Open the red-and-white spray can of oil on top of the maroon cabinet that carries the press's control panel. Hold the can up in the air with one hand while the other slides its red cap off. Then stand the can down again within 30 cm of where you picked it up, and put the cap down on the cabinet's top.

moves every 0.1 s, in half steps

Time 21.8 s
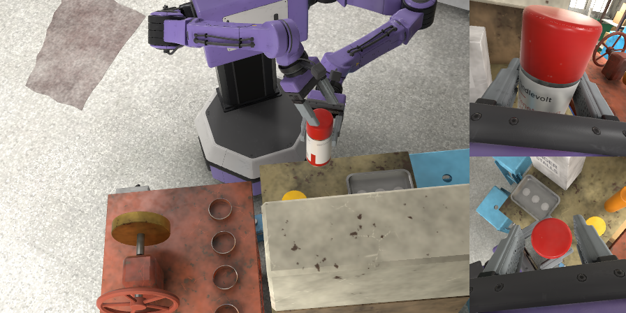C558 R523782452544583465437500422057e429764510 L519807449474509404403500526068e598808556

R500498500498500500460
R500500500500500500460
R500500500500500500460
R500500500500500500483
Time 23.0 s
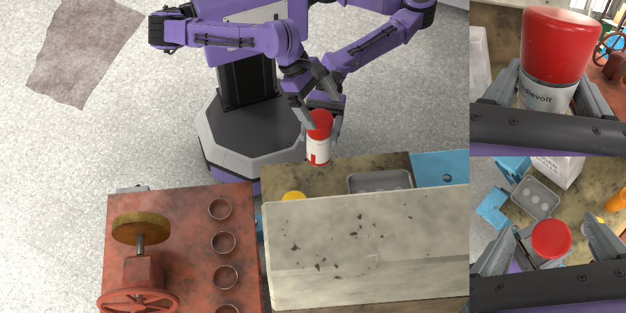C558 R523782452544583465437500422090e429764510 L519807449474509404403500526068e598808556

R500504502
R500524502
R500546502
R500560500
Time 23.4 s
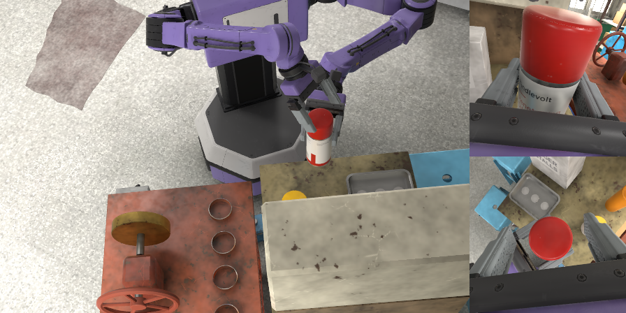C558 R523786452544583465437500422090e427764509 L519807449474509404403500526068e598808556

R500562500
R500554502
R500544502
R498528502
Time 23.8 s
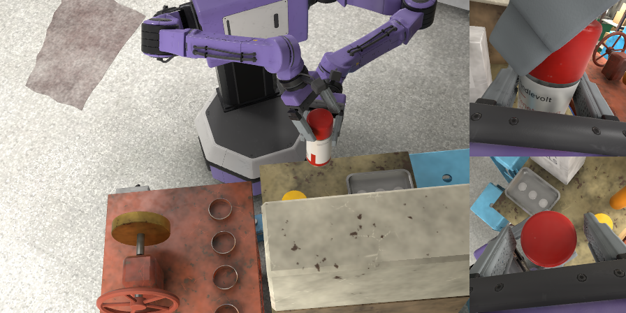C558 R523795452544583465437500422090e424767507 L519807449474509404403500526068e598808556

hold
hold
hold
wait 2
R500500500500500500460
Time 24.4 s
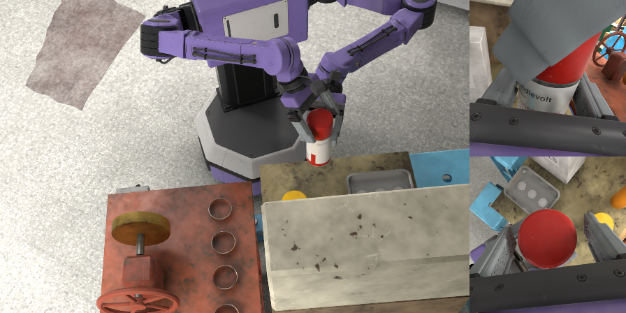C558 R522797452544583465437500422090e423767506 L519807449474509404403500526068e598808556

R500500500500500500460
R500500500500500500460
R500500502500500500490
R500498502500500500490
R500490502500500500490
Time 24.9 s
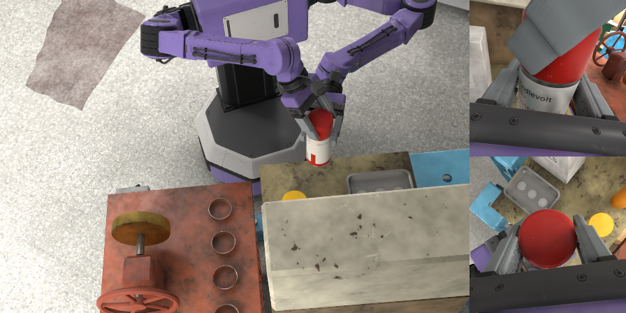C558 R522796452544583465437500422065e424767506 L519807449474509404403500526068e598808556

R500480500
R500468500
R500458500
R500450502
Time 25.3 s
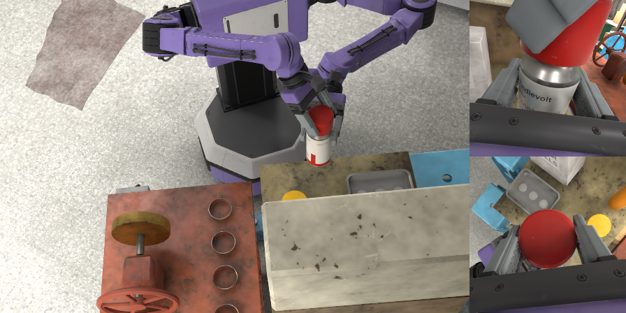C558 R523791452544583465437500422065e425766507 L519807449475509404403500526068e598808556

R500446502
R500446502
R500450502
R500466500
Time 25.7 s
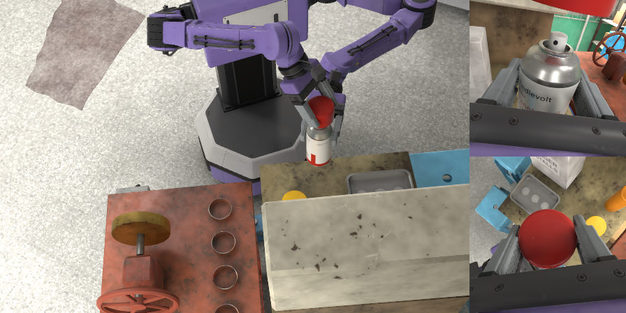C558 R523783452544583465437500422065e428764509 L519807449475509404403500526068e598808556

hold
hold
hold
R466512499 L506510474500504500500
R434528501 L514524447500510500500
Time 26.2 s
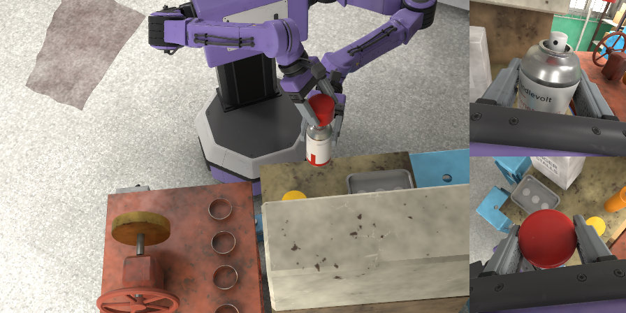C558 R523782452544583465437500422065e428764510 L519807449474509404403500526068e598808556

R412558497 L520548425500516500500
R416584495 L518566421500518500500
R434606495 L517580435500518500500
R450618498 L514586451500516500500
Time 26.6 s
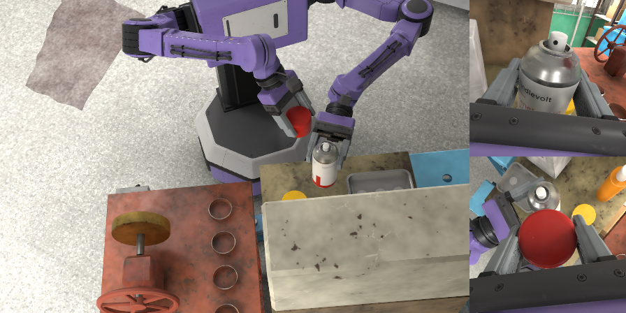C558 R508794451544582464437500422065e410767507 L522817436465509407406500535068e595814552

R462626497 L511584467500512500500
R470626498e455536484 L506580478500510500500
R476630496 L503570486
R484628497 L503560492
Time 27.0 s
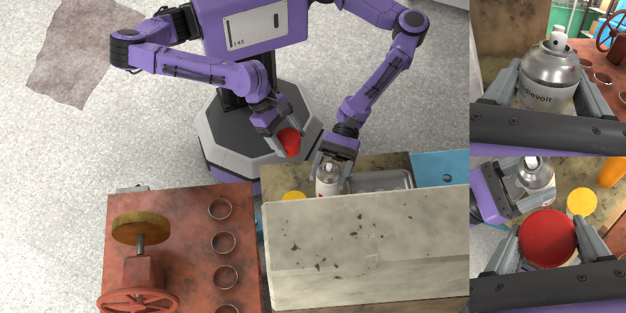C558 R503815451544583465437500422065e402773504 L524831431459509409409500541068e593823551

R488628497 L502548496
R490626495 L500538498
R492620497 L500524500
R496606498
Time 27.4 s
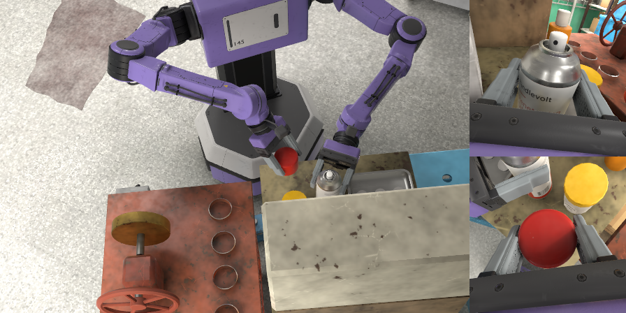C558 R501834450544583465437500422065e400780501 L524838431459509409409500541068e592829551

R498572500
R500536500
hold
hold
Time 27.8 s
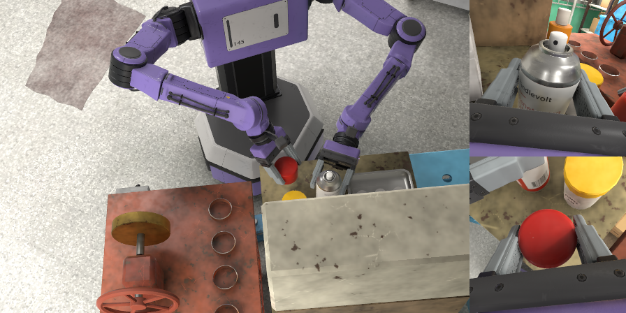C558 R501846449544583465437500422065e400783499 L524838431459509409409500541068e592829551

hold
L500500502500500500527
hold
hold
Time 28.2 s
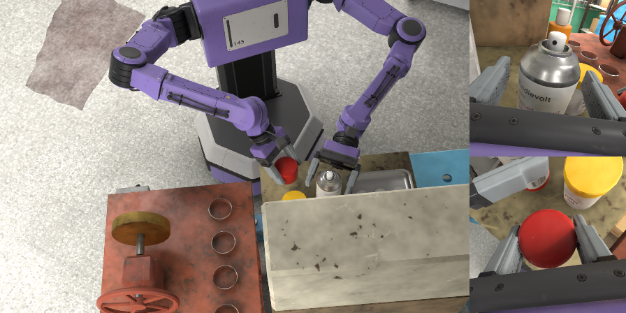C558 R501846449544583465437500422065e400783499 L524838431459509409409500541094e592830551

L500500500
R500504500 L502498504
R500526500 L514492531
R498552500 L529482564
R500566502 L543466594
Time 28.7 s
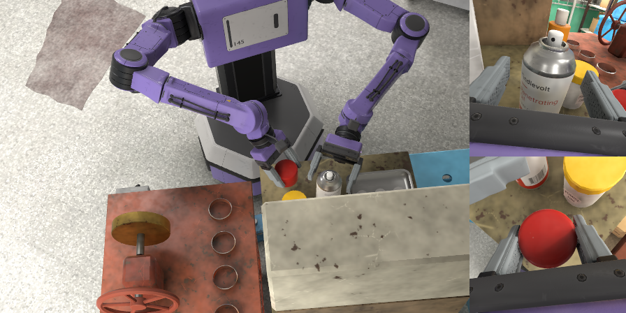C558 R501849449544583465437500422065e401784498 L526837435459509409409500541094e595829555

R500564502 L548450608
R500554502 L548432610
R500544502 L546422606
R500526500 L543414596
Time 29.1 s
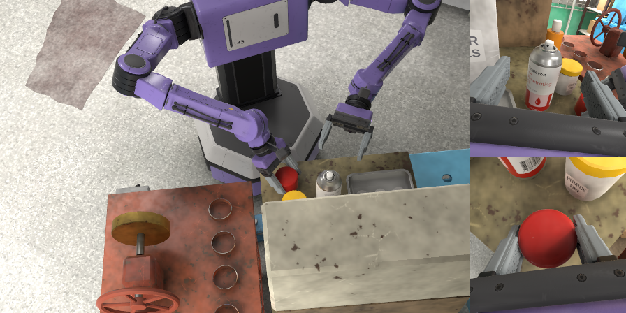C558 R501859449544583465437500422065e402788496 L534828453459509409409500541094e605821571

L537410585
R498504500 L532412573
L525420560
L517446539
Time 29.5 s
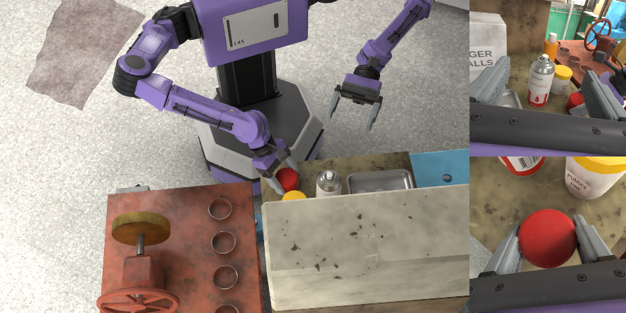C558 R501860449544583464437500422065e402789496 L540812467459509409409500541094e609811585

L508470521
hold
R500502500 L500498500
hold
hold
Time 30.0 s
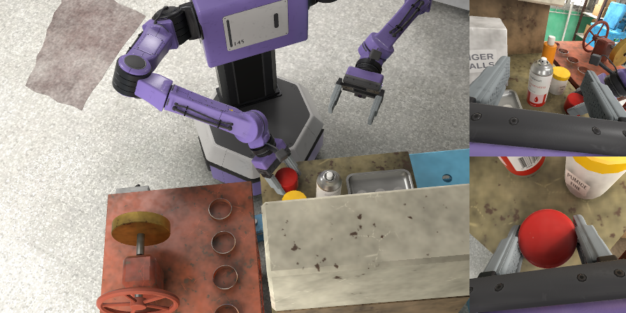C558 R501860449544583464437500422064e402788496 L541810469459509409409500541094e610809588

R500502500500500500521
hold
hold
hold
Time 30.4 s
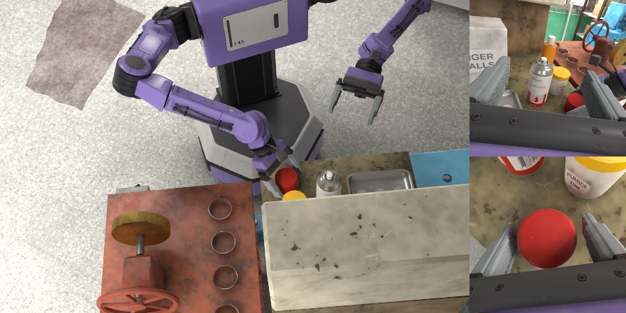C558 R501861449544583464437500422085e402789496 L541810468459509409409500541094e610809588

R494482506
R483452515
R468418526
R457396535
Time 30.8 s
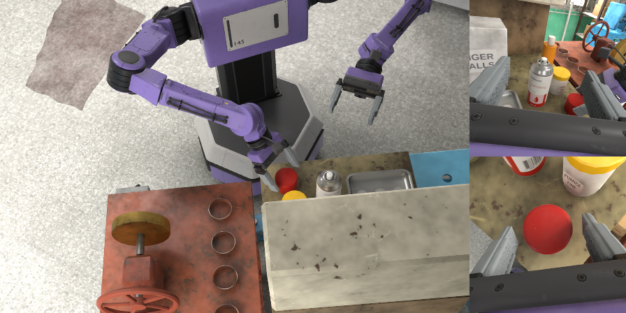C558 R497853452544582464437500422085e398786498 L541810468459509409409500541094e610809588

R453386540
R451386540
R453394538
R457406535
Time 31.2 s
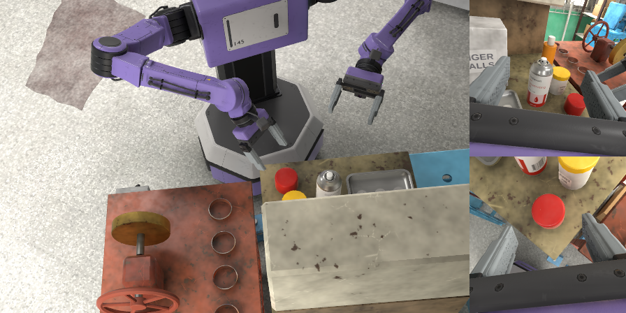C558 R489834459544582464437500422085e388780506 L541810468459509409409500541094e610809588

R468428528
R481456517
hold
hold
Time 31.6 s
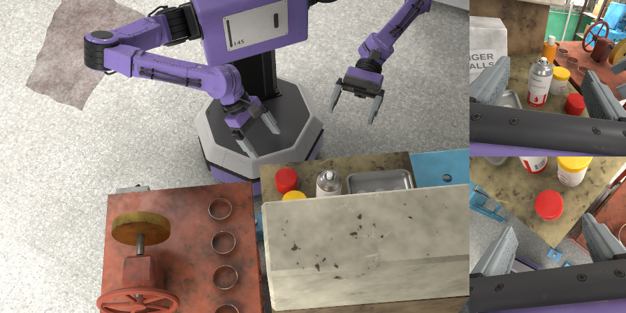C558 R486827461544582464437500422085e383778510 L541810469459509409409500541094e610809588

hold
hold
hold
hold
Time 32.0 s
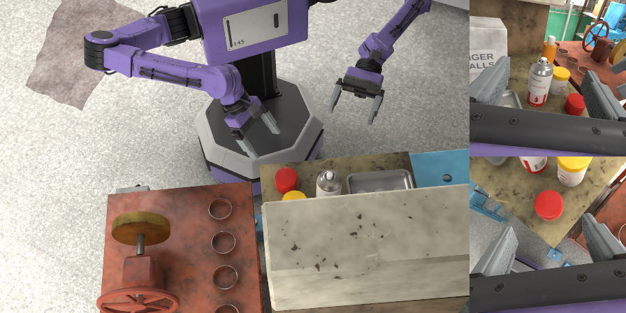C558 R486827461544583465437500422085e383778510 L541810468459509409409500541094e610809588

hold
hold
hold
hold
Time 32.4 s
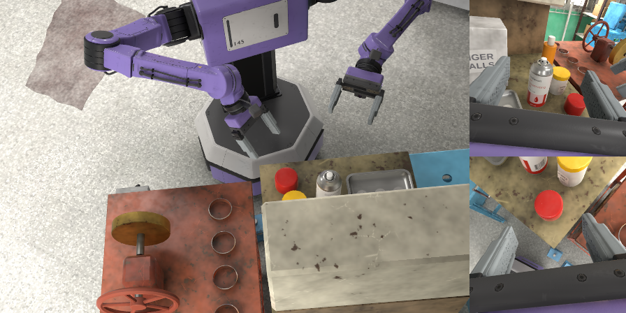C558 R486827461544583465437500422085e383778510 L541810468459509409409500541094e610809588

done
